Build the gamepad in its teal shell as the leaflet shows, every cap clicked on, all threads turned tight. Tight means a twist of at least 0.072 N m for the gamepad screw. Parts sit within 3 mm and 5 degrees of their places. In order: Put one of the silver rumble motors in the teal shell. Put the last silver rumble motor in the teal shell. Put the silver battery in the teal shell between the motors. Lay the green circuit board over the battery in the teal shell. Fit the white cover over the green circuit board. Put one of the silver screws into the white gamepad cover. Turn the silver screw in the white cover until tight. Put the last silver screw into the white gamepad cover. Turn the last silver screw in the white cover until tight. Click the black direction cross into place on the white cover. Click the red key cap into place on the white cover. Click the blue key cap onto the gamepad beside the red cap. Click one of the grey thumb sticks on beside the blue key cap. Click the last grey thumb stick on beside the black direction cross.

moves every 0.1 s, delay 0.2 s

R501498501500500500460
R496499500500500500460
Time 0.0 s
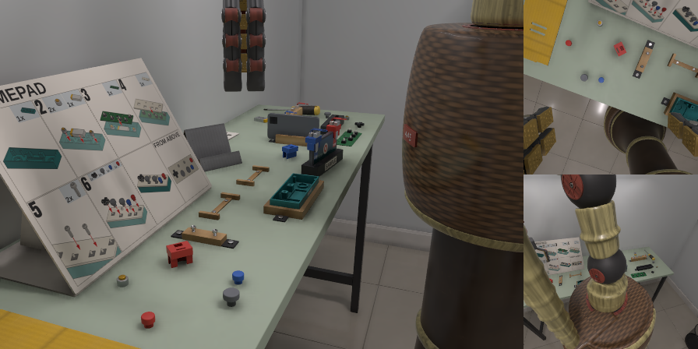C521 R492525402500600500495500600132e555377432

R487499498500500500460
R476502496
R467505494
R460512493500501501460
R456519492500501501460
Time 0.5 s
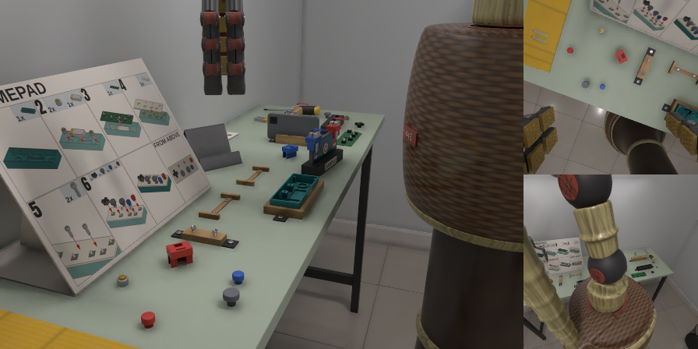C521 R482526400500600500495500600123e549381430

R455526491499501501460
R456533491499500501460
R461540493499500501460
R466545494500501501460
R472549495500501502460
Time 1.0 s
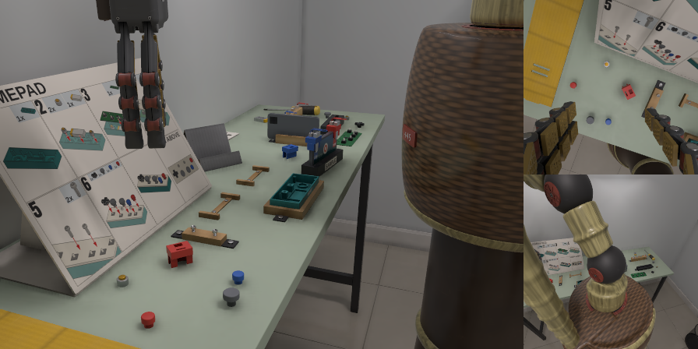C521 R459542395501600500496500600078e529400424

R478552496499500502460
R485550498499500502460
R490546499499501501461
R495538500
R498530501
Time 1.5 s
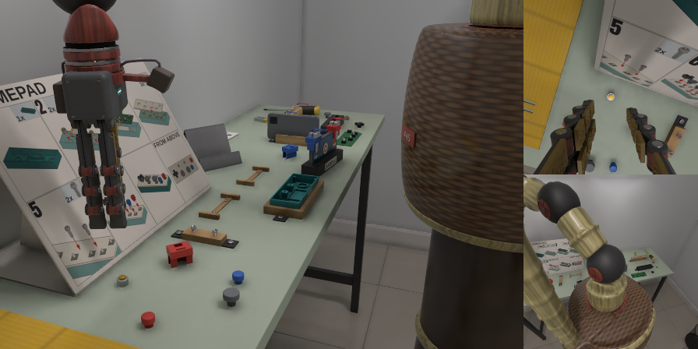C521 R447569393501600500497500600032e516424420

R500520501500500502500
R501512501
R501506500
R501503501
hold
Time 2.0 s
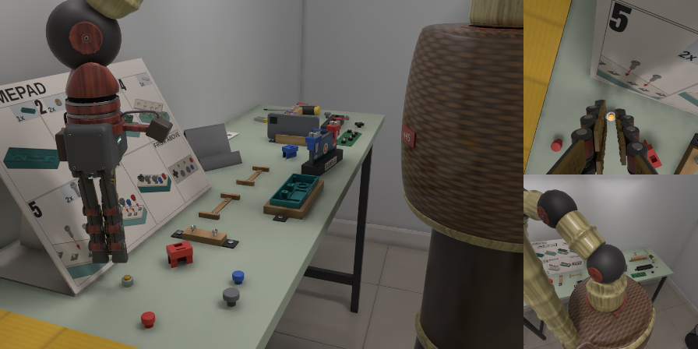C521 R446580393500600500497500600011e513433419

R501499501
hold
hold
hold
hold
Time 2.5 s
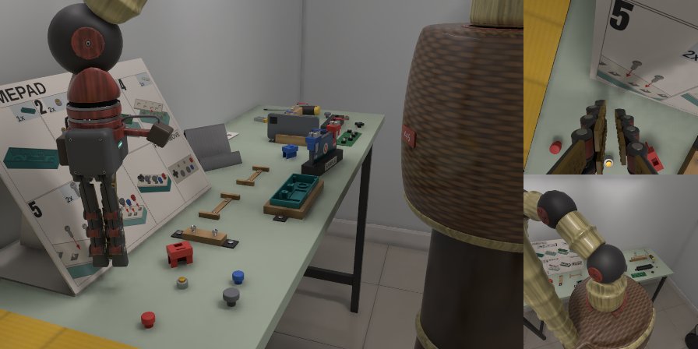C521 R446581393500600500497500600011e513433419

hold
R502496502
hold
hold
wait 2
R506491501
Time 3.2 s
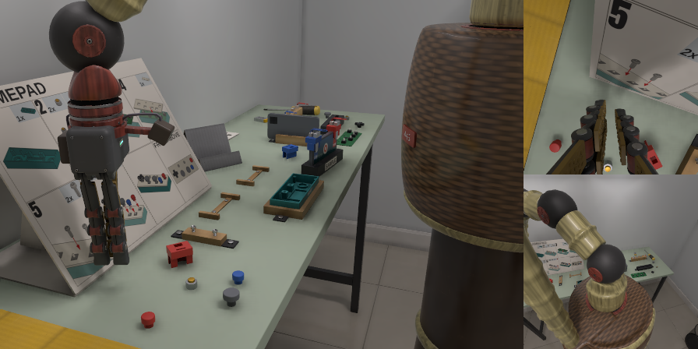C521 R447580393500600500497500600011e513433419

R513485501
R525483500
R536487500500501500500
R542492500
R542497500
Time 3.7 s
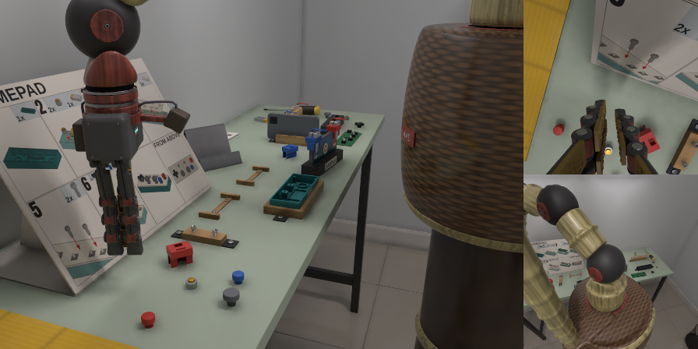C521 R456575393499600500498500600011e518424419

R535505500500501499500
R524510500
R513511500
R504507501
R501504501
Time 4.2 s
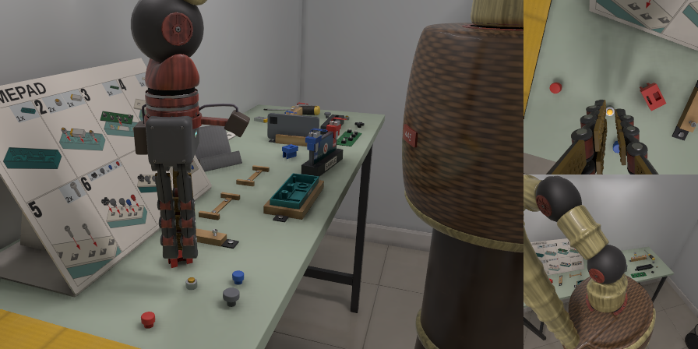C521 R471578392499600500499500600011e523420416

R501502502
hold
hold
hold
R503504501
R505510500
